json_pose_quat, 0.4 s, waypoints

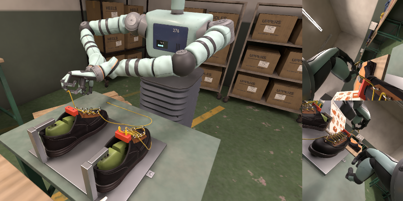R 458 -247 86, 37 21 -91, 91 10 39, 5, tips 14 27 90, 15 53 92, 5 36 62. L 598 -166 187, 74 -3 -67, -57 50 -65, 0, tips 15 -32 90, 16 -44 91, 6 -38 53. Base. Camera 927 361 491, -76 -41 -50, -50 86 6
{"right": {"position": [0.458, -0.247, 0.086], "rotation": [0.073, 0.640, 0.738, 0.202], "gripper": 0.005, "thumb": [0.014, 0.027, 0.090], "index": [0.015, 0.053, 0.092], "middle": [0.005, 0.036, 0.062]}, "left": {"position": [0.598, -0.166, 0.187], "rotation": [0.343, -0.453, 0.795, -0.213], "gripper": 0.000, "thumb": [0.015, -0.032, 0.090], "index": [0.016, -0.044, 0.091], "middle": [0.006, -0.038, 0.053]}, "base": [0.000, 0.000, 0.000]}

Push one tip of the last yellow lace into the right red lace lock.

{"right": {"position": [0.379, -0.231, 0.057], "rotation": [-0.011, 0.682, 0.727, 0.079], "index": [0.015, 0.052, 0.092], "middle": [0.005, 0.037, 0.063]}, "left": {"position": [0.606, -0.152, 0.192], "rotation": [0.426, -0.344, 0.819, -0.171], "gripper": 0.001, "thumb": [0.016, -0.042, 0.084], "index": [0.018, -0.034, 0.085]}}
